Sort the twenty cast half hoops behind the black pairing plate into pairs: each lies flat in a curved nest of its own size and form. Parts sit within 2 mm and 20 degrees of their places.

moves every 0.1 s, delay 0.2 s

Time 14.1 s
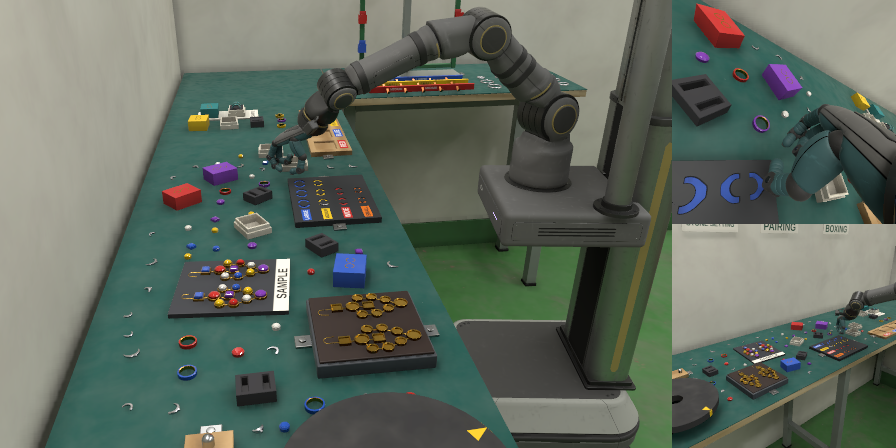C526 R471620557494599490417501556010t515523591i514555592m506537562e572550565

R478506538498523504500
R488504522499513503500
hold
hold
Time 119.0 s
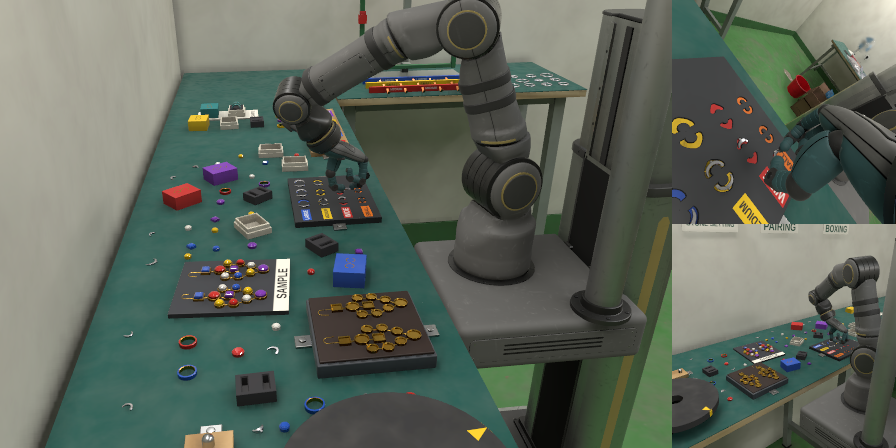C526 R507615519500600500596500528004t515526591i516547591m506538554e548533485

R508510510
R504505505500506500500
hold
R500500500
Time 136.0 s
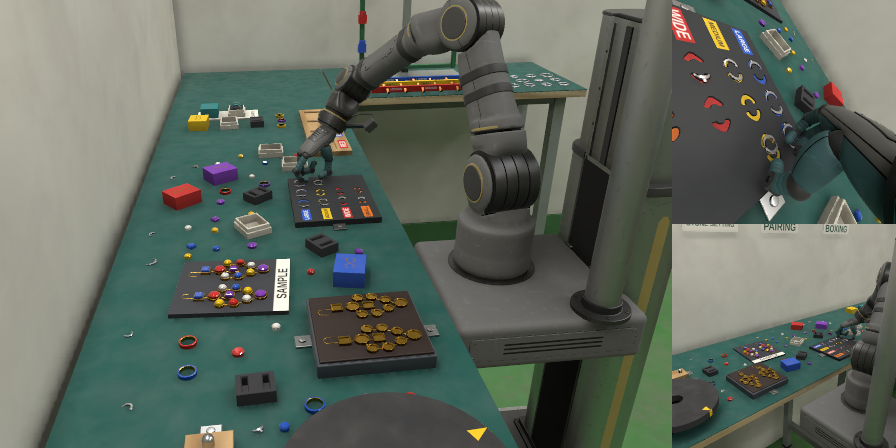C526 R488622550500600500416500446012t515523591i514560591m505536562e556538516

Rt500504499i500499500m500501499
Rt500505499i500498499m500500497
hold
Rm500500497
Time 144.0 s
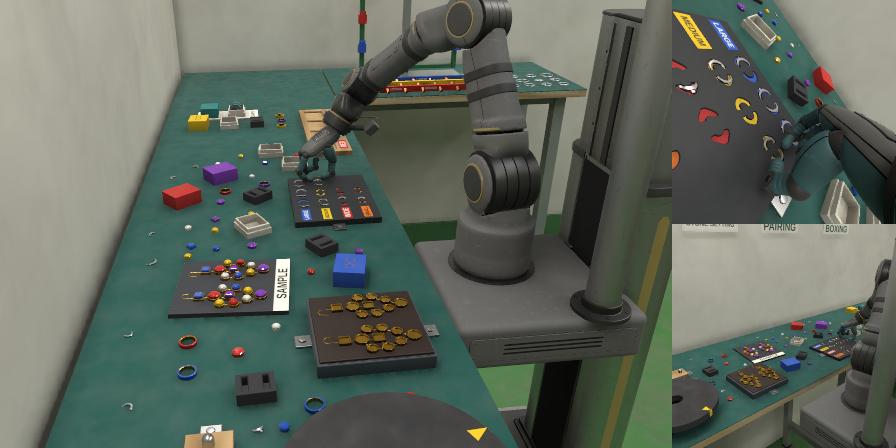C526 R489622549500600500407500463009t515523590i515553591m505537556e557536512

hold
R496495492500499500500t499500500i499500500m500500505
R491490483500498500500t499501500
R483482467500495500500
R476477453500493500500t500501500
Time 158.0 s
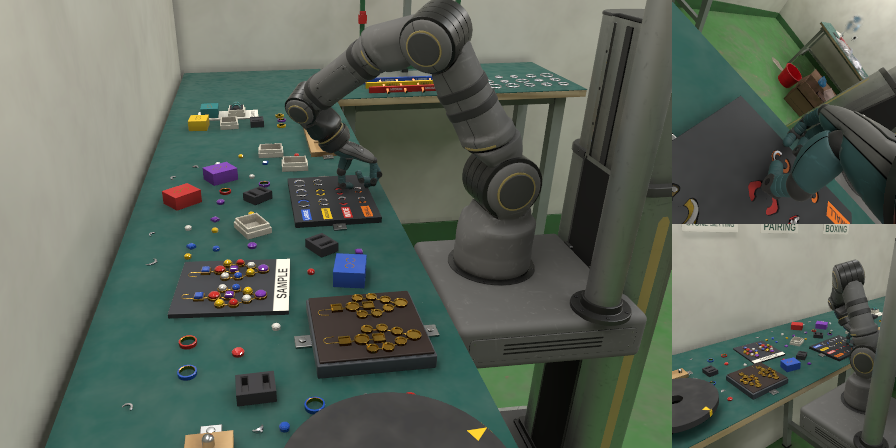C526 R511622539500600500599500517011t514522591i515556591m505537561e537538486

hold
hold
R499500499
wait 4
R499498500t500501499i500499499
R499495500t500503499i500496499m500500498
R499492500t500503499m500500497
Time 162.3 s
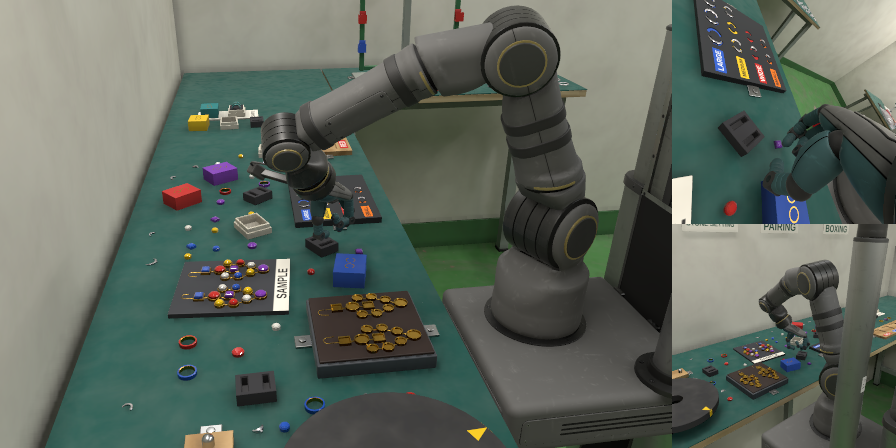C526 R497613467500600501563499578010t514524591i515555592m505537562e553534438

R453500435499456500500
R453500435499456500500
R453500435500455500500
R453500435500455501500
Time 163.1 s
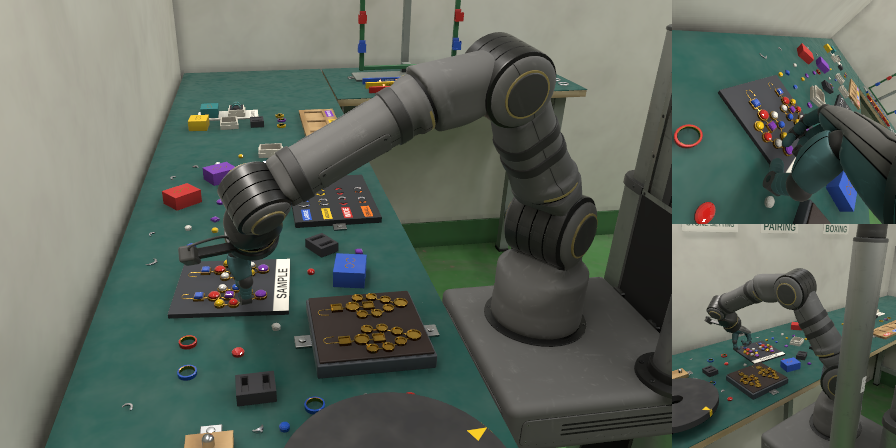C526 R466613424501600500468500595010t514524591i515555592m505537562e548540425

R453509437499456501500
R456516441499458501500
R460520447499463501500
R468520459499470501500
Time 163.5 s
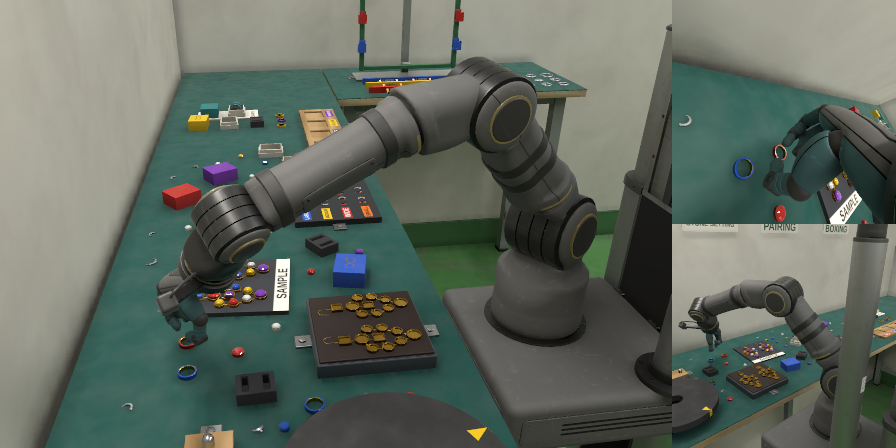C526 R452615403501600500426500568010t514524591i515555592m505537562e542546420

R476517471499479501500
R485511485499488501500
R493505494499494500500
hold
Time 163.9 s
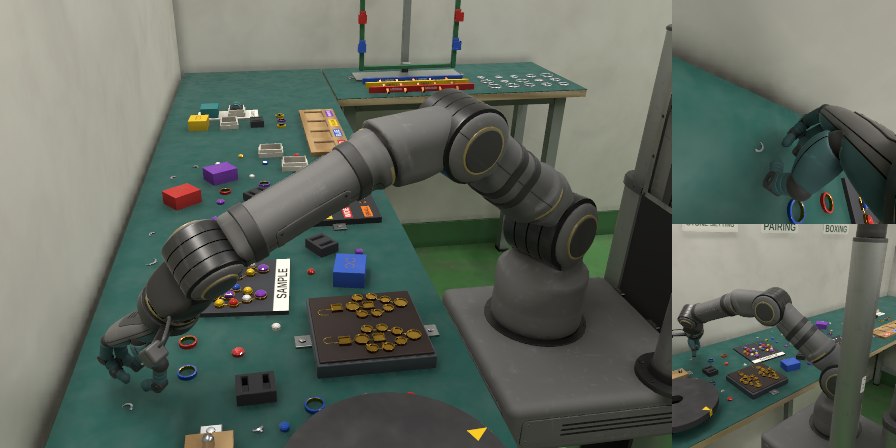C526 R442621389500600500408500540010t514524591i515555592m505537562e534553417

R499500501
R499500501500500500500
hold
hold
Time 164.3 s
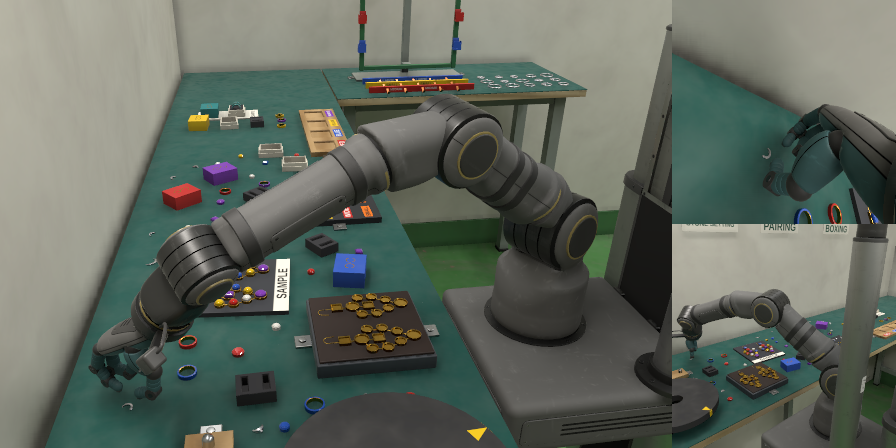C526 R441622388500600500407500537010t514524591i515555592m505537562e533555417

R500500500
R499502499
R498503497500499500500
R497504497
R498505496
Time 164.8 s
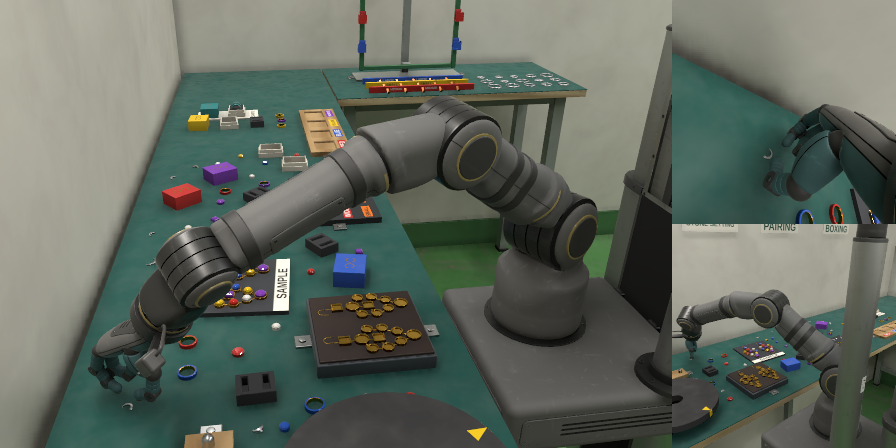C526 R440622387500600500407500537010t514524591i515555592m505537562e533555417

R498505498
R499506498
R499505500
R500505500
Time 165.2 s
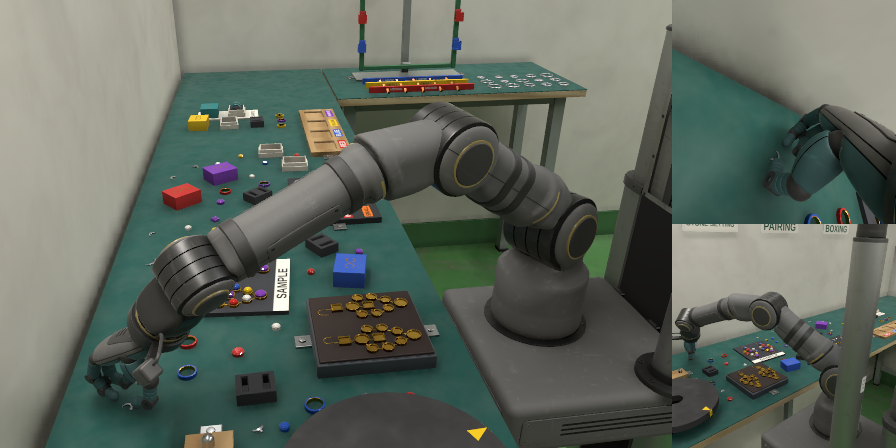C526 R440624386500600500407500536010t514524591i515555592m505537562e532557416

R500505501
R500505501
hold
R500500501
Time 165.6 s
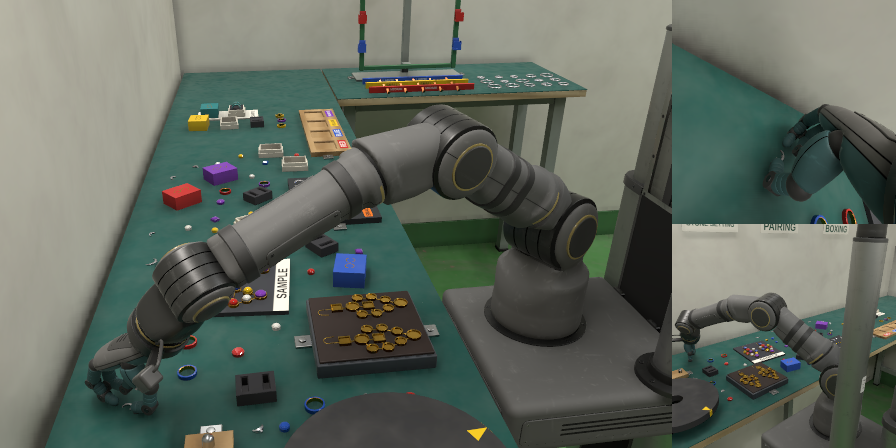C526 R440625386500600500407500536009t514524591i515555591m505537562e532558415

hold
Ri499500501
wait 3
R500500501t500502500i500498501
Rt500505500i500495500
Ri501495500
Ri501495500
Ri501495500
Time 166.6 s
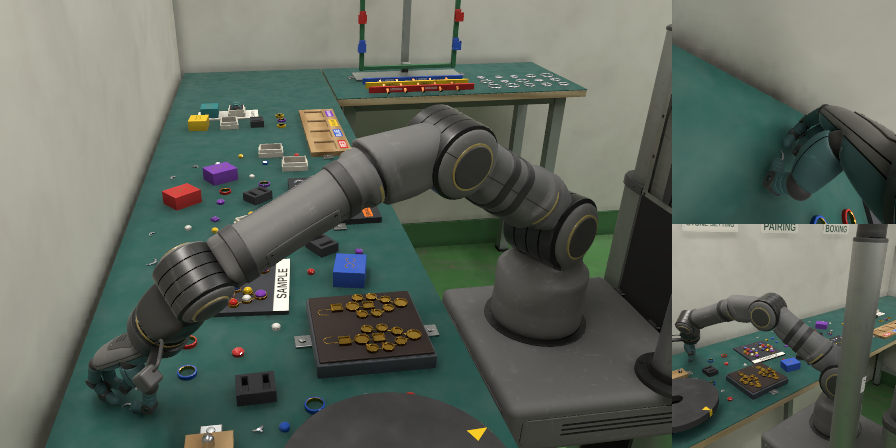C526 R440625386500600500407500536007t515525591i515553592m505537562e531558415

Rt500501500i500495500
Rt500498499i500499499
Rt500501498i500498498m500500499
Rt501502498m500500497
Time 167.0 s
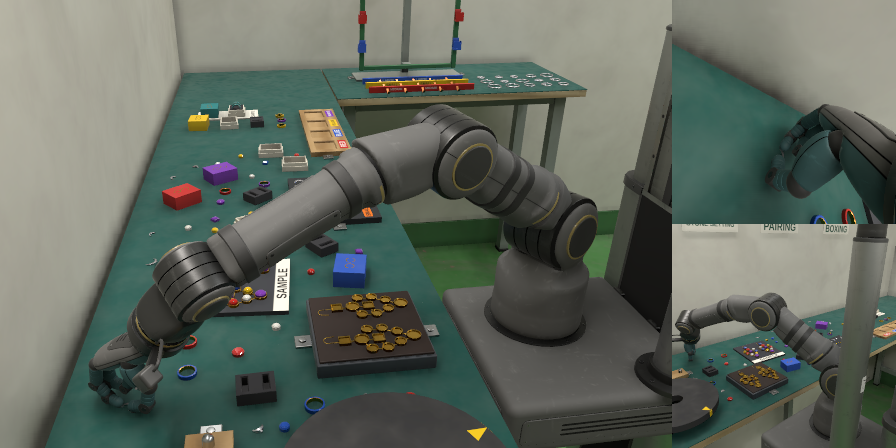C526 R440625386500600500407500536002t514527591i516548592m505537562e532558415

Rt501504499i501497499
Rm500500497
Rt500502500i500498500m500500497
Rt500502499
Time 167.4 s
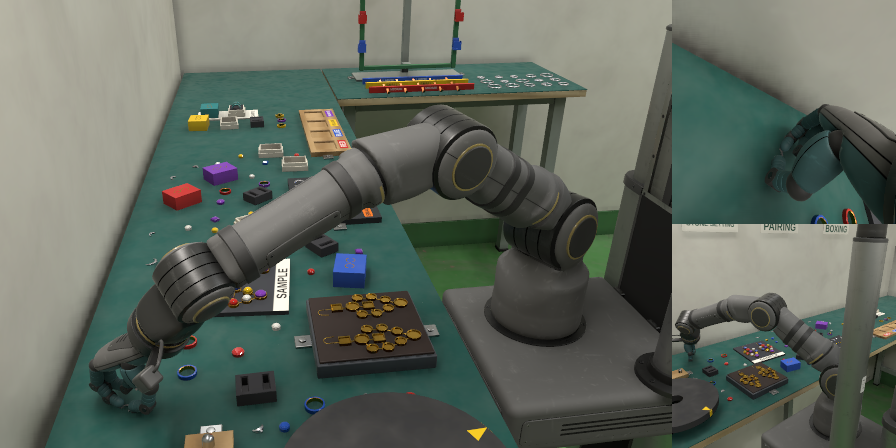C526 R440626386500600500407500536003t515527590i515548591m505537560e531558415

hold
hold
R500496501
R501492502
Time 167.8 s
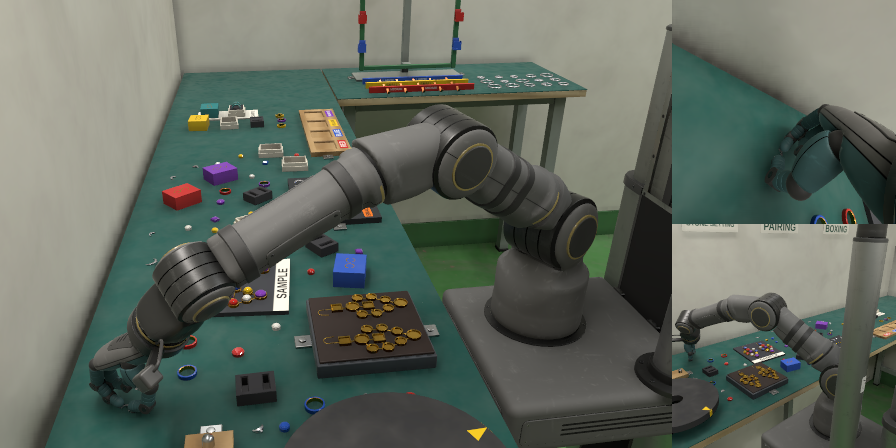C526 R440625386500600500407500536002t515527590i515548592m506537557e532558415

R504484508500504500500
R509478517500509500500
R517474532500518500500
R524474546500525500500
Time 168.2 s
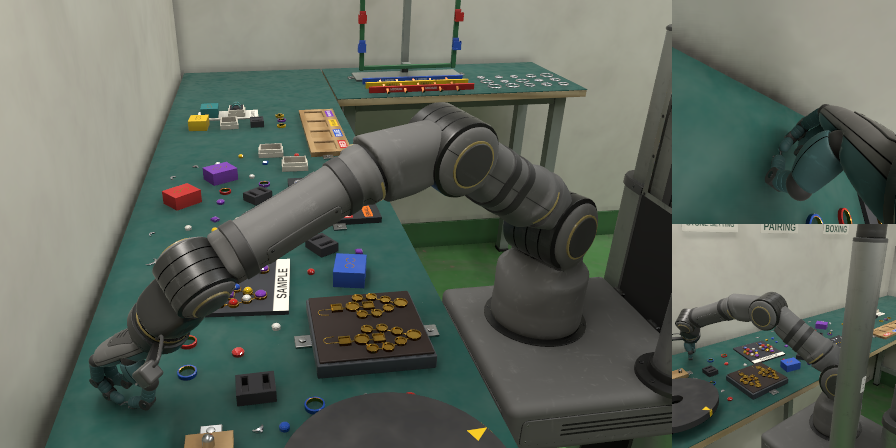C526 R440624386500600500407500537002t515527590i515548592m506537557e532557416

R532478559500532500500i501497499
R537483568500537500500
R540489574500541500500
R541495576500542500500t500503499i500496498
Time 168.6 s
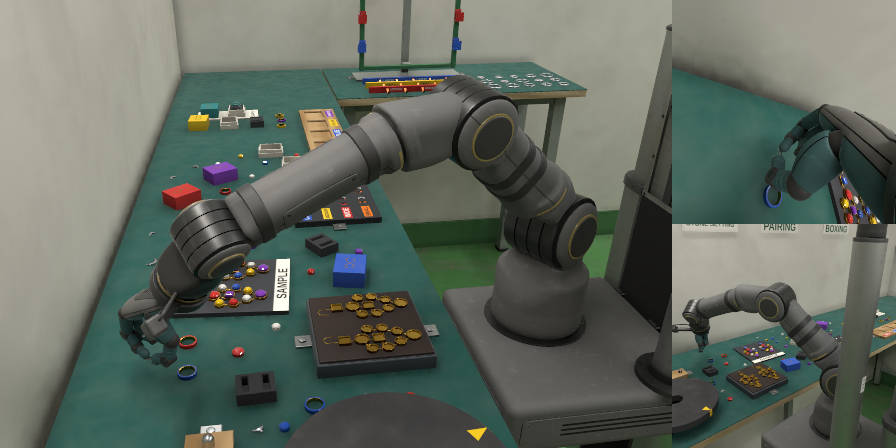C526 R447616399500600500418500558002t515527590i515548592m506537557e538549419

R541498576501542499500t500504499m500500499
R541500576501542499500
R541500576501542499500t500505499i501495498m500500498
R541500576500543499500
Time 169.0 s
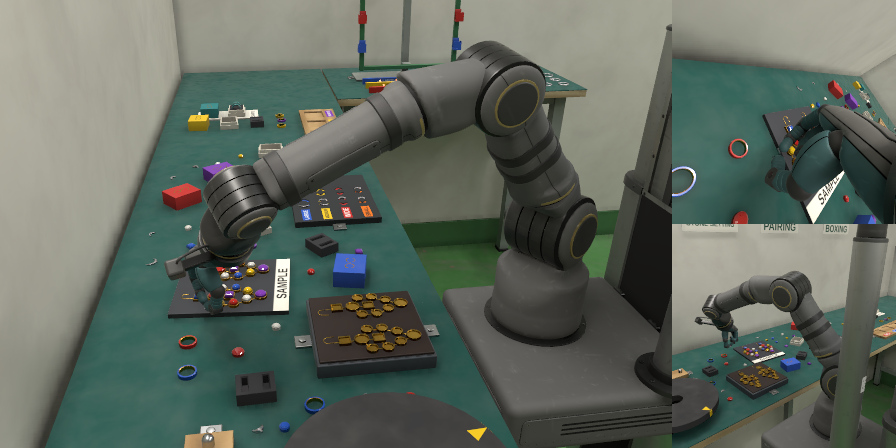C526 R459613423499600499452500588002t515527590i515547592m506537557e546541425

R542500576500543499500
R542500576500543499500m500501499
R541500576501542499500
R541500576501542499500
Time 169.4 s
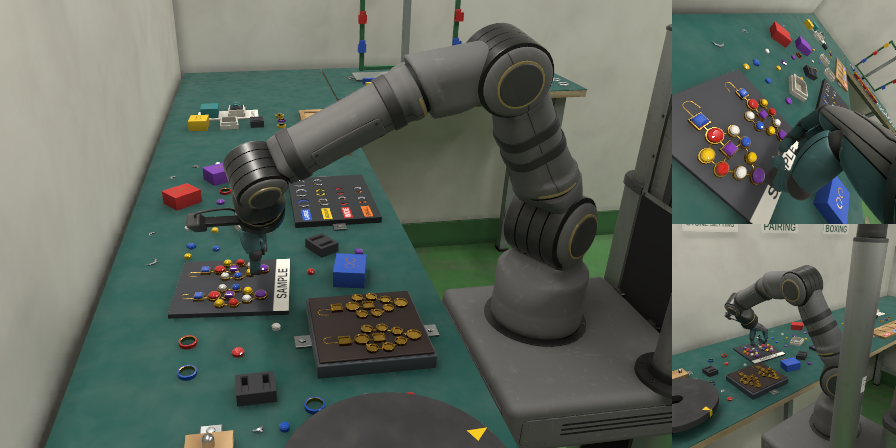C526 R472613447500600499497501600002t514527591i515547592m506537555e549538430

R541500575501541499500t501504498i501496497
R541499575500541500500
R541500575500541500500t501503498i501497498m500499501
R541500575500542500500t500503498m500499502
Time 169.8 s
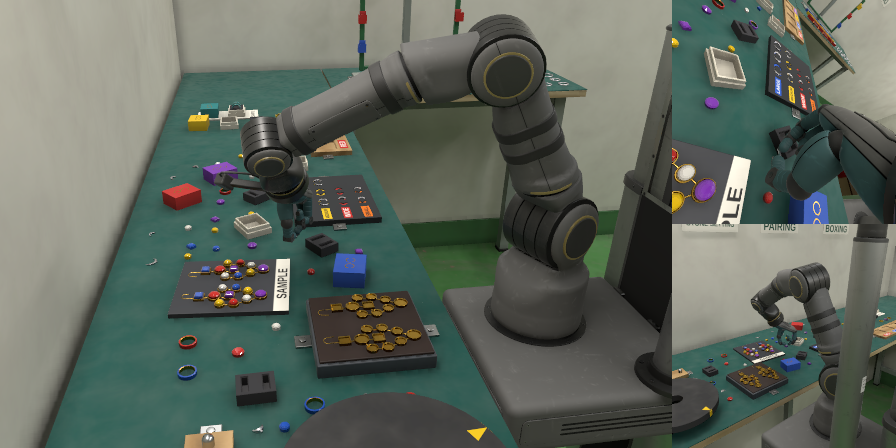C526 R486613472500600500543500590003t514527591i515547592m506538554e549537436

R541504574500542500500
R540508573501541500500
R538515569501538499500
R534519562500534499500
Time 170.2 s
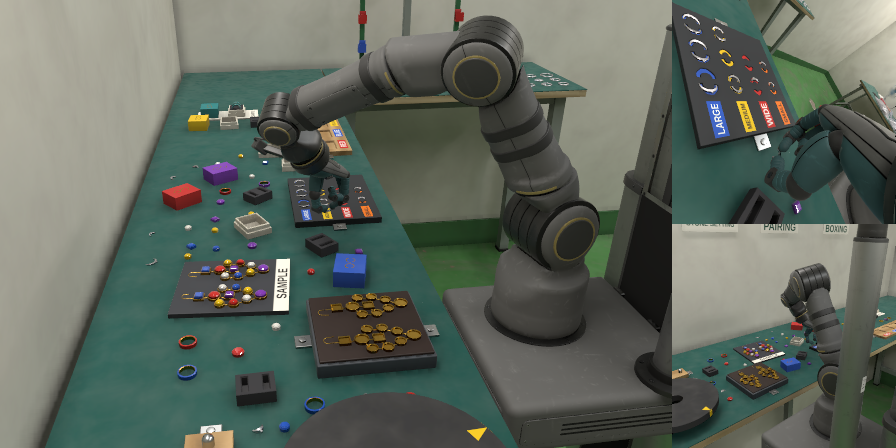C526 R499613496500600499580501561002t515527591i516547592m506537556e544538442

R527520550500527500500t500505498
R519516536500520500500i500496498
R511510521m500500499
R505505510501505500500t501505498
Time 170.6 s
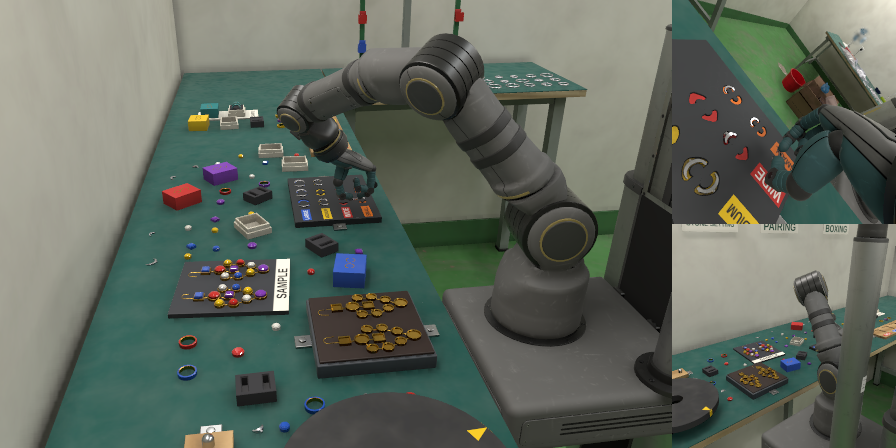C526 R510619517500600499597500524002t515527591i516547592m506537556e533546452

hold
Rt501503499i501497498
Rm500500501
Rt500503499
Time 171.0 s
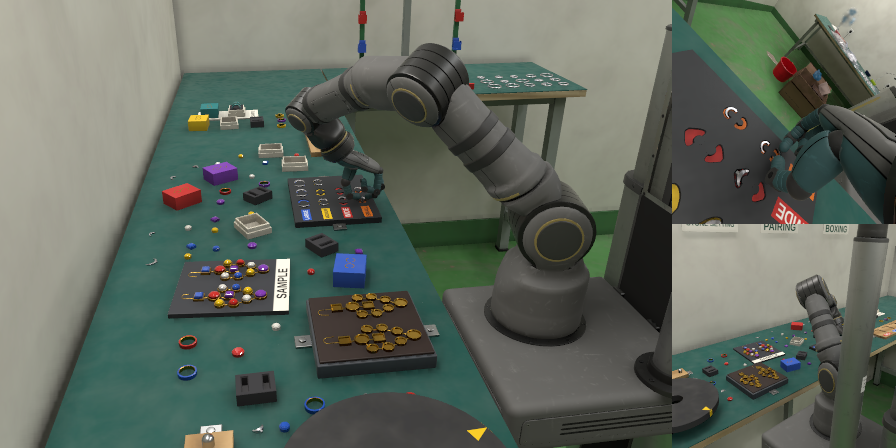C526 R513621522500600500599500514002t515527591i515547592m506537555e530549455

R500500499500497500500
R501500499500493500500
R501501499499490500500
R501501499499490500500
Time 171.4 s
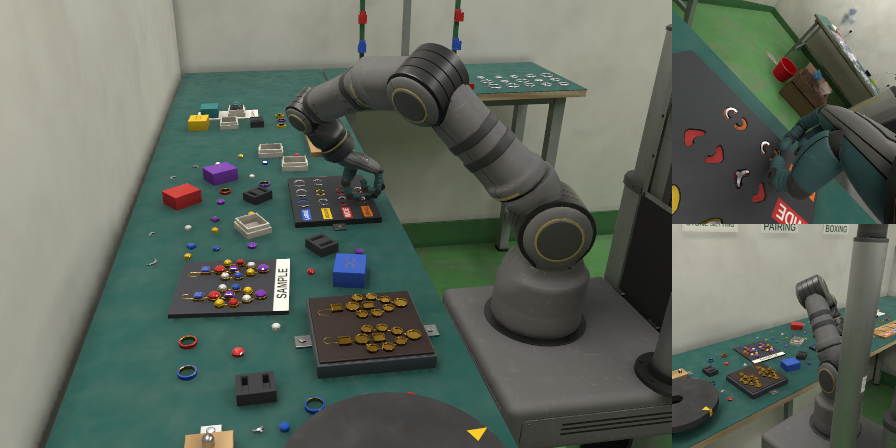C526 R513621522500600500599500515002t515527591i516547592m506537556e531549455

R500502499500492500500
R500502499
R500502500
hold
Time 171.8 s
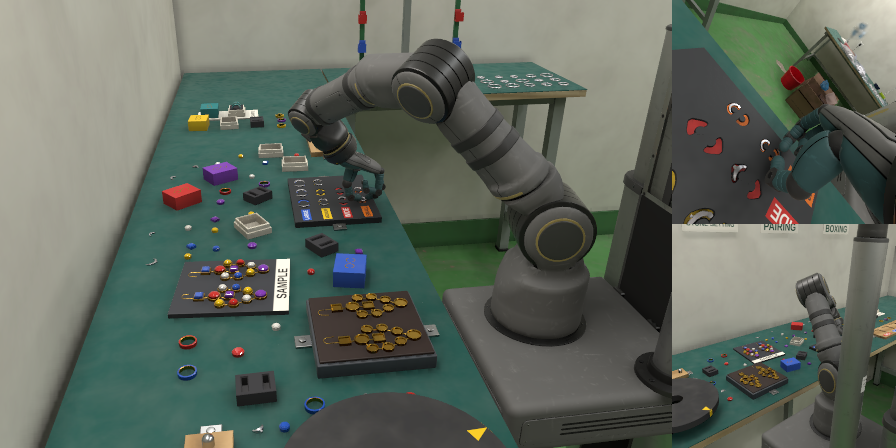C526 R514622522500600499597500525002t515527591i516547592m506537556e532547454

hold
hold
Rt500502499i500499499
Rt501500500i500499500
Rt500499500i500501500
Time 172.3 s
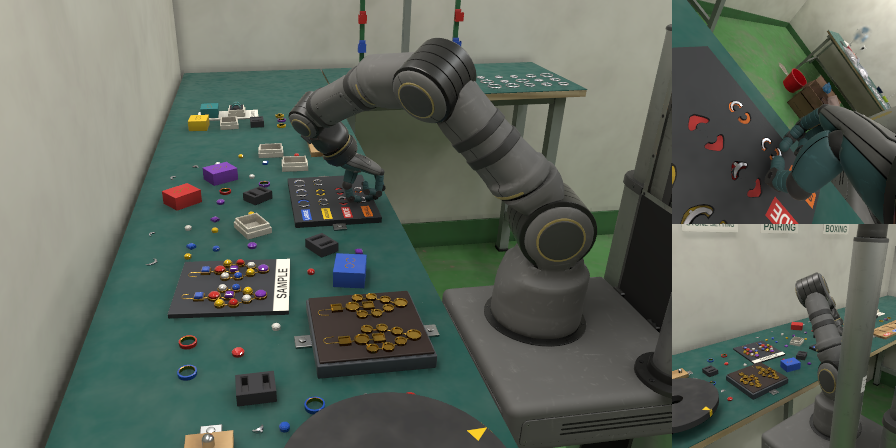C526 R514622522500600500596500527002t515527591i516547592m506537556e532547453

Rt500498500i500502500
Rt500497500i500503500
Rt500496500i500504500
Rt499495500i499507500m500500502
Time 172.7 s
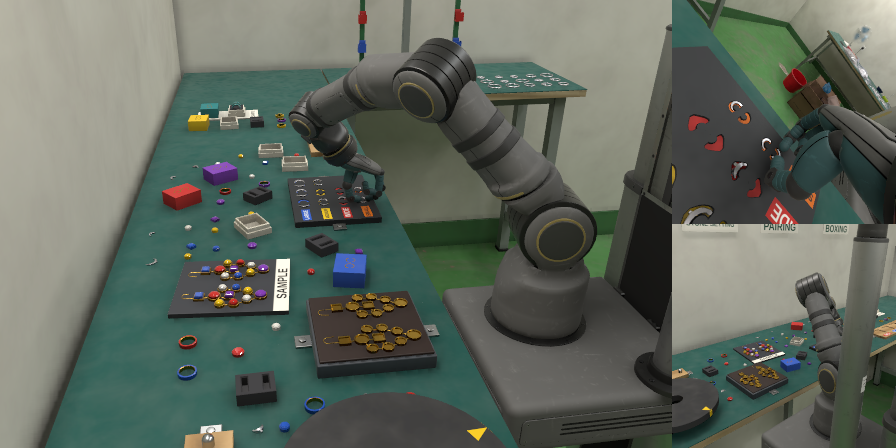C526 R514622522500600500596500527003t515526591i516548592m506537556e532547453

Rm500500504
Rt500499500m500500505
Rt500501500
hold
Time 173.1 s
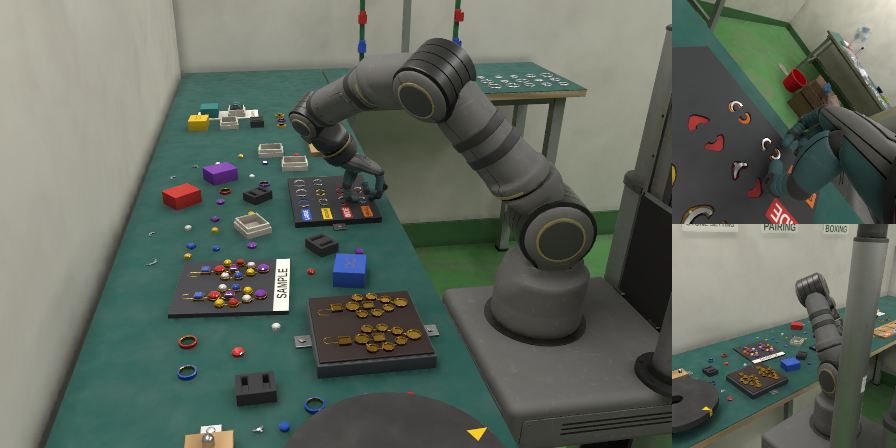C526 R514622522500600500596500527011t514522591i515554592m506537558e532547453

Ri499501500m500500501
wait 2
R498495491500497500500t500501500i500499500
R495489480500492500500t500504499i500497499m500500499
R490480462500485500500t501504498i501496498m500500497
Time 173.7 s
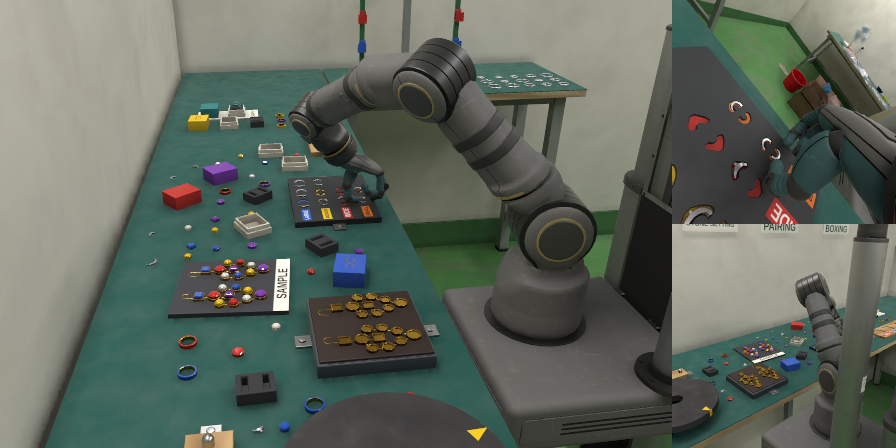C526 R514622522500600500596500527011t514523591i514556592m506537562e532547453

R487475447500479500500
R483475432499473500500t500500501i500500501m500500502
R482480422499469500500t500499500i500500501m500500502
R480488416499467499500t500501500i500498500m500500499
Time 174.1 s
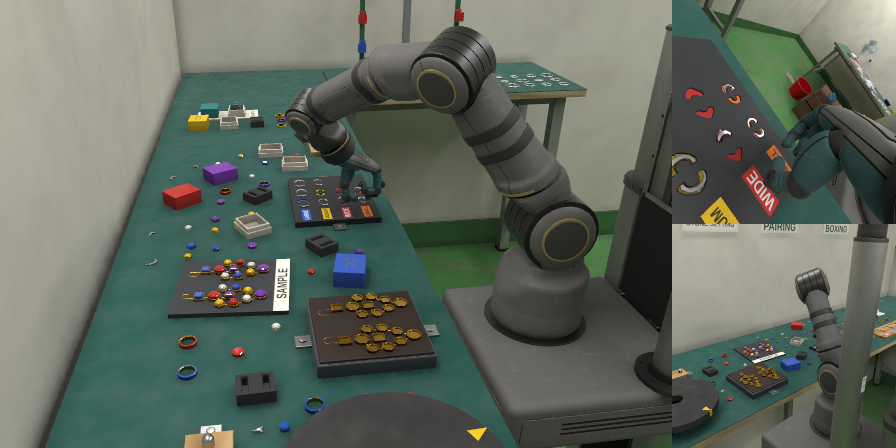C526 R511617512500600500592500539006t515526589i515553590m506537560e539541447

R480494414500467499500t500499500i500500501m500500501
R479498414500466499500t500501500i500498500m499500500
R479499414500466500500t500500501i500501501m500500502
R479500414499466500500
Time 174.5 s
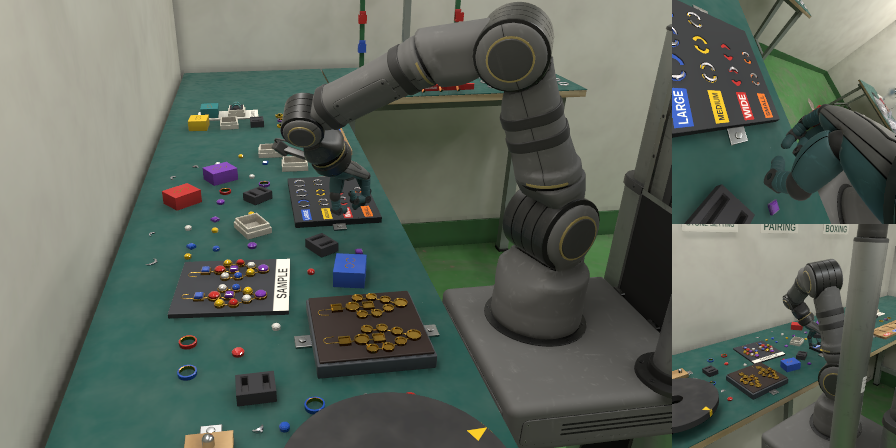C526 R505612486500600500572500569005t515526590i515552591m506537560e555533442

R479500414499466500500m500500501
R480500413499466500500
R480500413499466500500
R479500413499466500500
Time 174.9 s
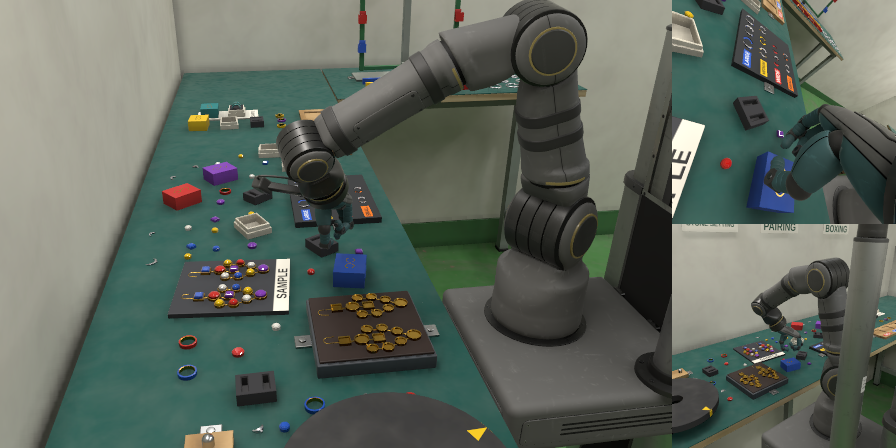C526 R498612458500600500541500591006t515526591i515553592m506536562e561532439

R479500414499466500500
R479500414500466500500
R479500414500466500500
R479500414499466500500
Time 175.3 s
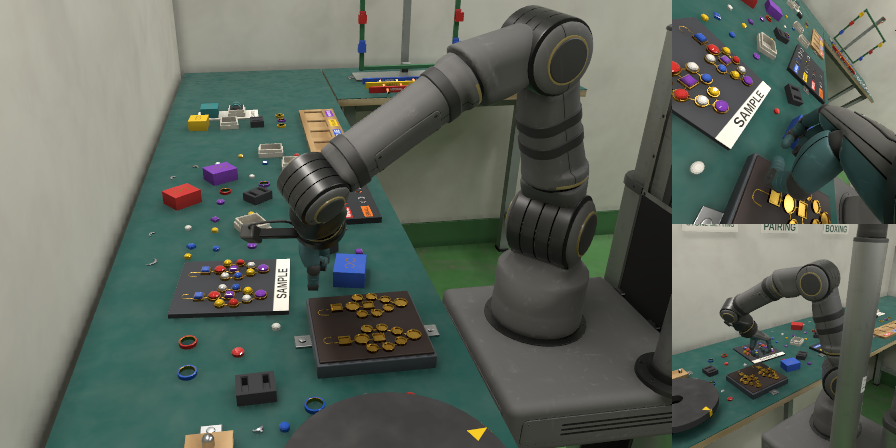C526 R492612429500600500503500600006t515526591i515553592m505536562e559533432

R480500415499466500500
R481500420499468500500
R482501428499471500500
R485505444499477500500
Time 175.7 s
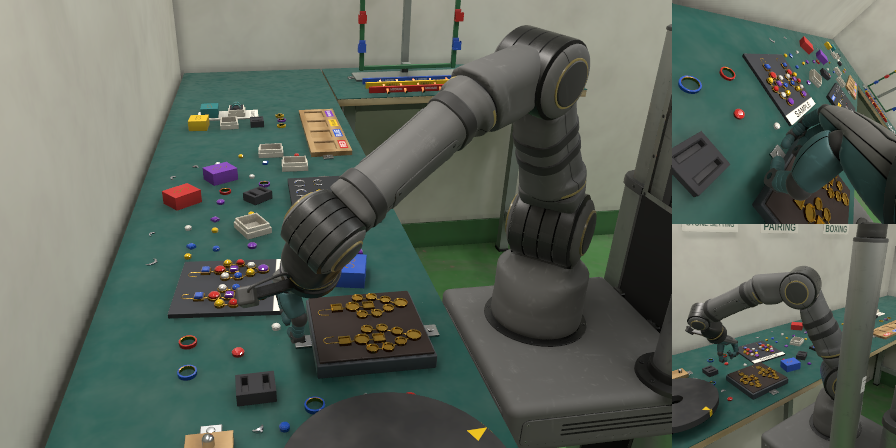C526 R485612401500600501465500594006t515526591i515553592m505536562e556538422

R489510460499484500500
R493514477499490500500
R496514490
R498510498
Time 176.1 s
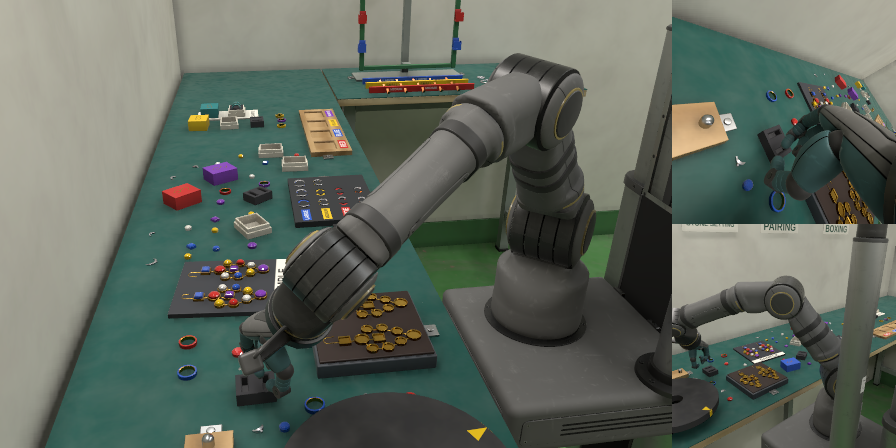C526 R481613380501600501440500580006t515526591i515553592m505536562e552544413

R499505501
hold
hold
hold
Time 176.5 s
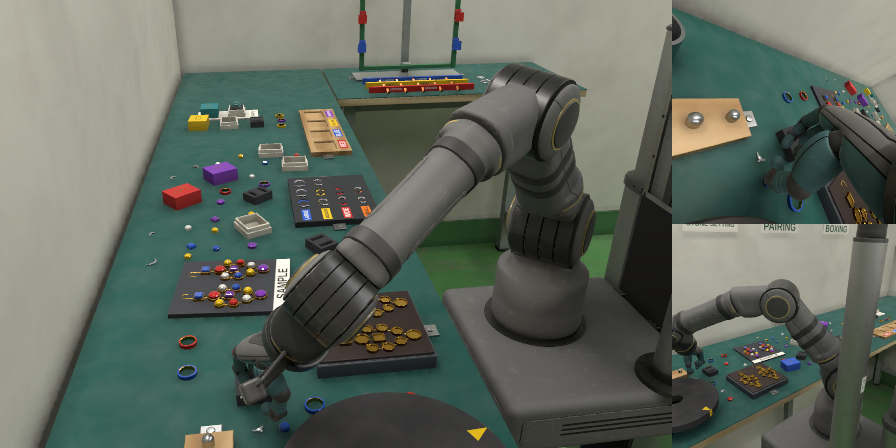C526 R480617378501600500437500578006t515526591i515553592m505536562e551545412

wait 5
R499500501
R499503501
R499505500
R499506500
R498507499500501501500
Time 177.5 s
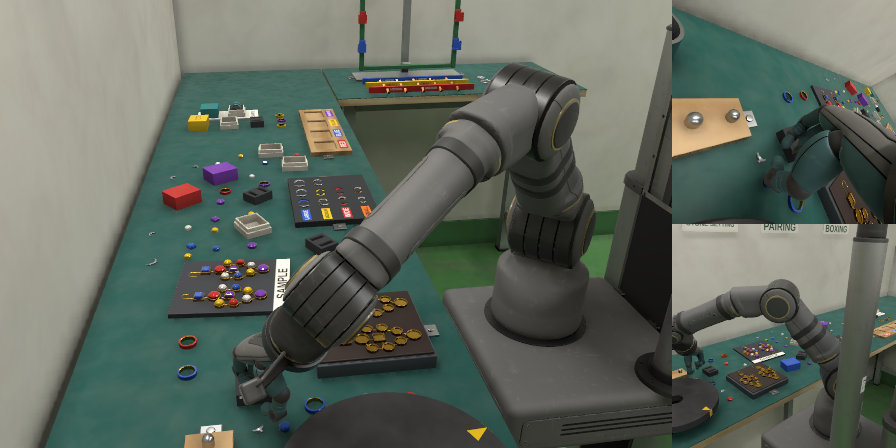C526 R480617378501600500437500578006t515526591i515553592m505536562e551545412

R498507499
R498507500
R499507500
R499507500
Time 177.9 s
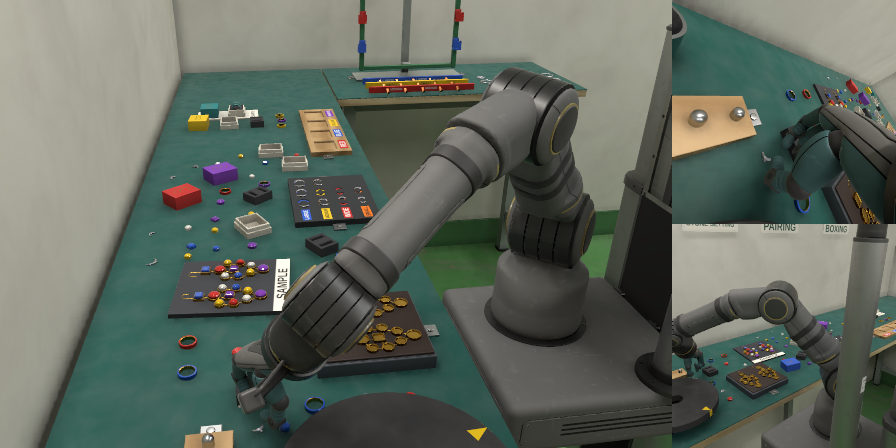C526 R479620377500600500438500578006t515526591i515553592m505536562e551546411

R499507500
R499507500
R499507501
R500507501
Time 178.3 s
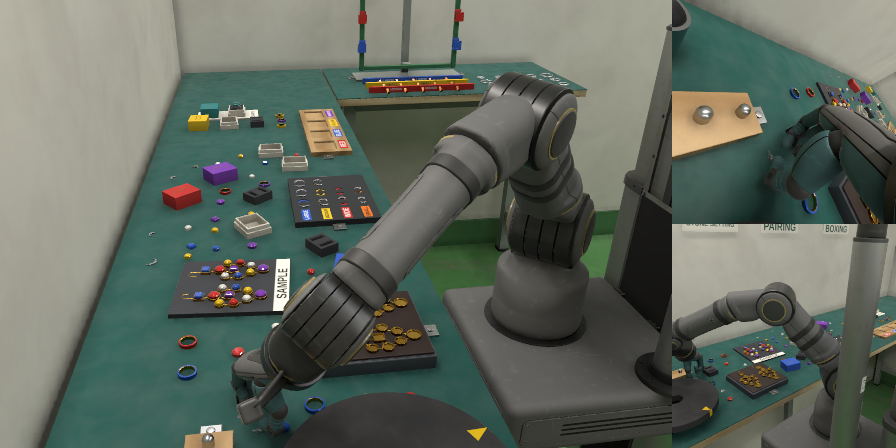C526 R479622377500600500438500578006t515526591i515553592m505536562e550547410

R500506501
R500505501
R500505501
R500504501
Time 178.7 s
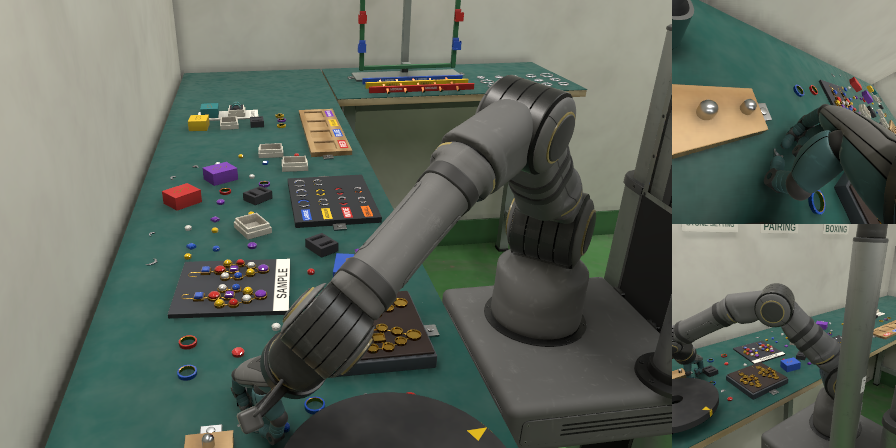C526 R479625377500600500438500578006t515526591i515553592m505536562e550548409

hold
R500499501
hold
Ri499500501
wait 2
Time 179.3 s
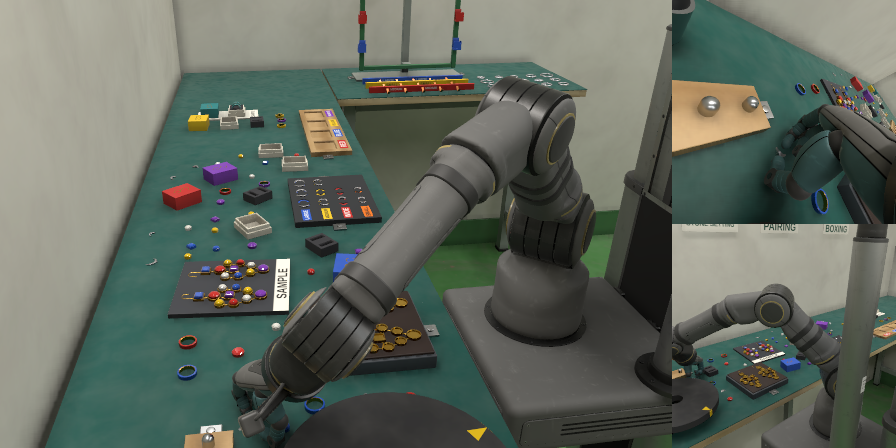C526 R479625377500600500438500578006t515526591i515553592m505536562e550548409

hold
R499500501
R499501501t500502500i500497500
Rt500505500i501495500
Ri501495500
Ri501495500
Rt500503500i501495500
Ri500495500
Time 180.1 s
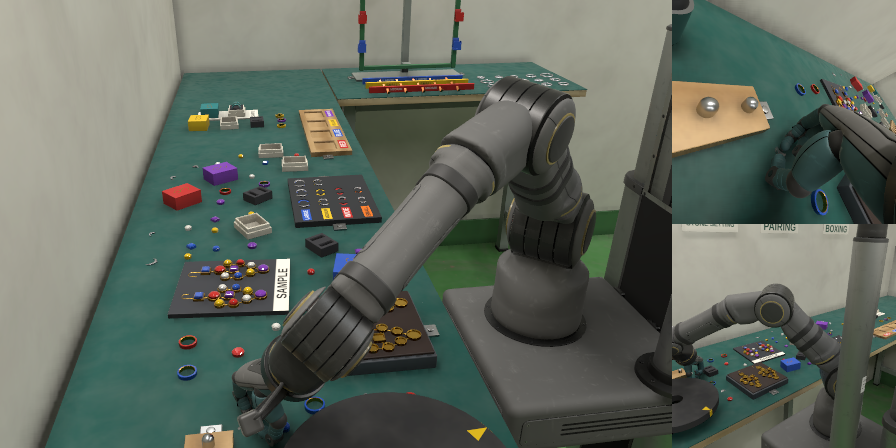C526 R479625377500600500438500578000t515530591i515549592m505536562e550548409

Rt500500499i500499499
Rt500502498i500498498m500500498
Rm500500497
Rt500504498i500496498
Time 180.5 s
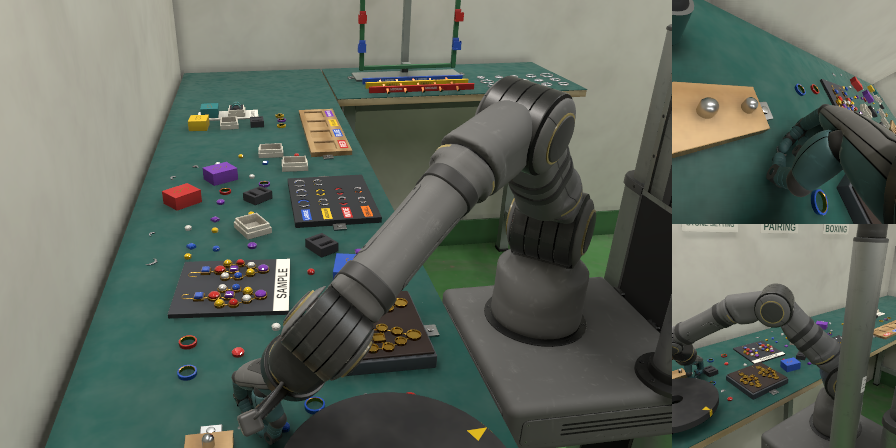C526 R479625377500600500438500578000t515531591i516546592m505536562e550548409

Rm500500497
Rm500500497
hold
hold
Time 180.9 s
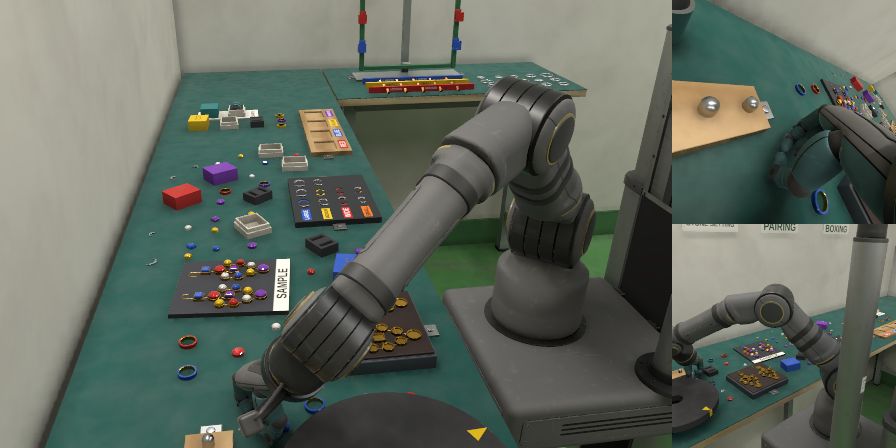C526 R479626377500600500438500578000t515531590i516546591m505536559e550548409

R500497501m500500498
R500492501
R500485501
R499478502i501496498m500501498
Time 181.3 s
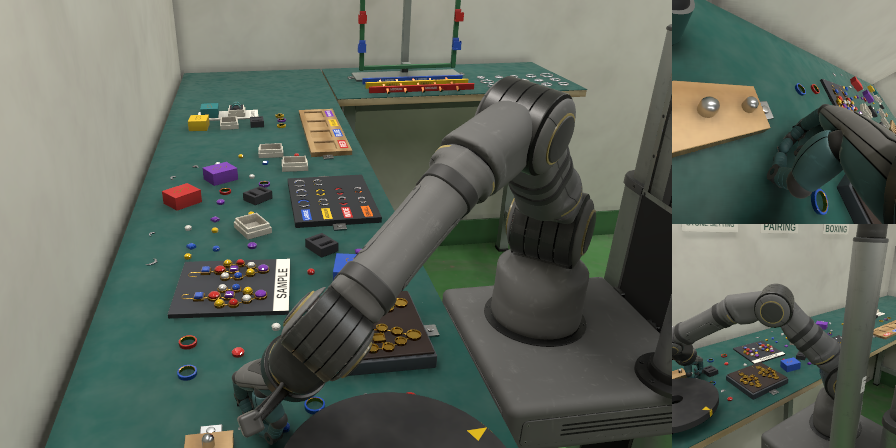C526 R479625377500600500438500578000t514531590i516546591m505537556e550548409

R497474510500501500500
R494474521500502500500
R490477540500504500500
R486483557500506500500
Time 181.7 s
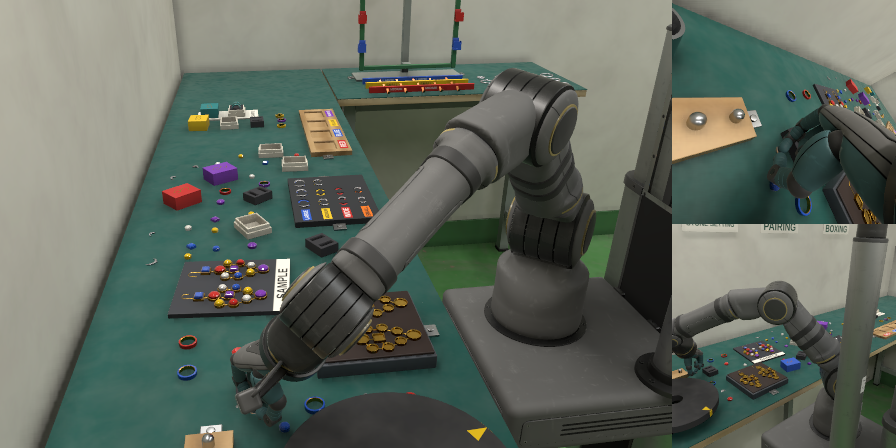C526 R479619378500600500438500578000t514531590i516546592m505537554e551546411

R485490574500508500500
R486495585500509500500
R489498592500510500500
R493499595500510500500
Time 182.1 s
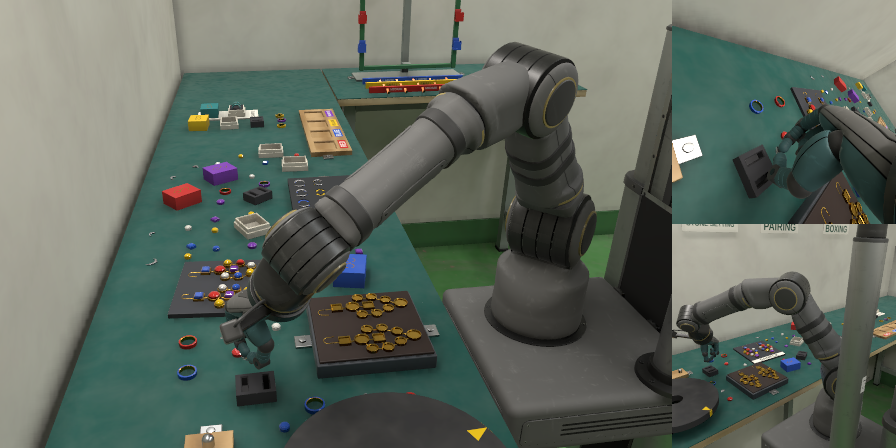C526 R474613397499600500443500582000t514531590i516546592m505538554e552541418

R498500596500510500500
R503500595500510500500
R507500595500510500500
R511500593501510500500
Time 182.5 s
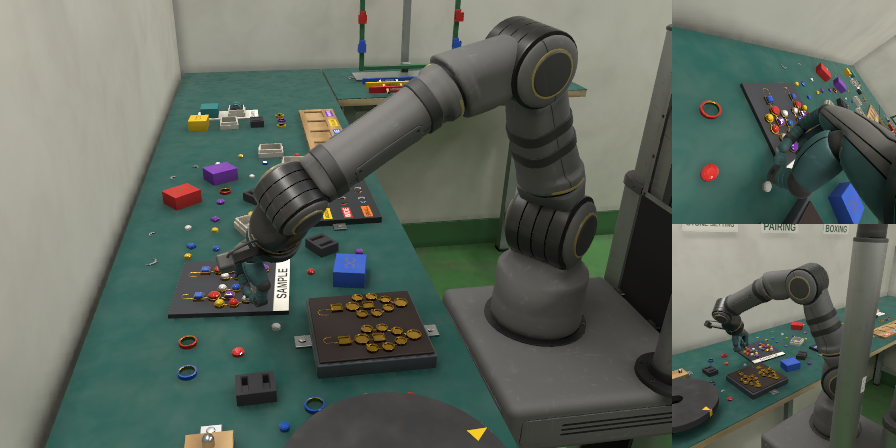C526 R472613427499600500453500588000t514531590i516546592m505538554e554536429

R516500592501510499500
R520500591501510500500
R524500589500511500500
R527500587500511500500
